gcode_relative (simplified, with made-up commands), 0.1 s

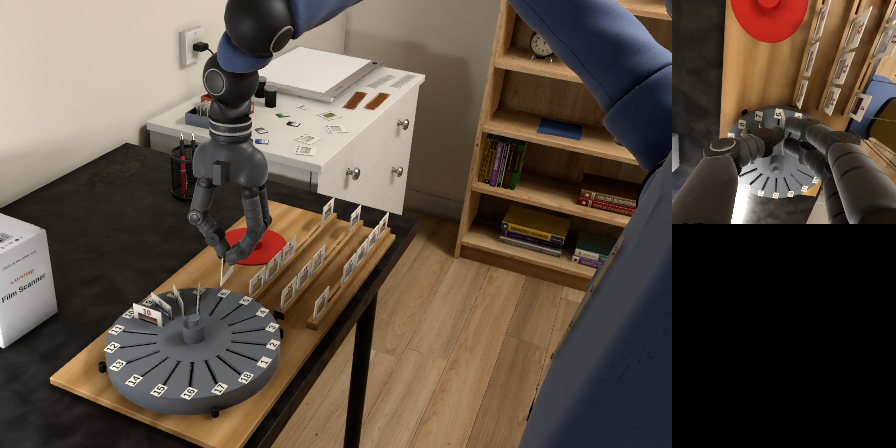R 668 70 132, -4 6 -100, -94 -33 2, 0, tips 0 -11 175, 15 9 178, -15 9 177. Camera 64 755 700, 45 -74 -50, -83 -55 7

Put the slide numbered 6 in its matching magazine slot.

G91 G1 X-0.7 Y7.4 Z-6.3 A0.2 B0.2 C0.4 S0.0
